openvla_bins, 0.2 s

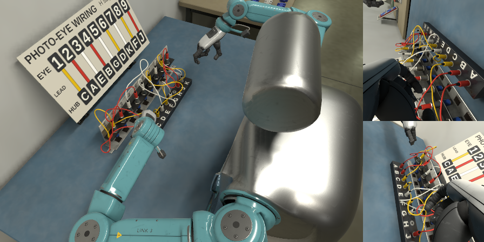R 103 -243 1024, 0 60 80, -94 27 -20, 40, tips 15 10 115, 15 85 117, 6 44 74. L -158 23 908, -58 30 75, -34 75 -56, 19, tips 17 -23 106, 17 -71 107, 7 -43 74. Base. Camera 909, 0 -60 -80

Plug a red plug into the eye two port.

128 128 128 128 128 128 104 128 128 128 128 128 128 128 128 128 139 157 106 113 157 101 64 128 129 128 128 126 128 128 128 128 128 128 128
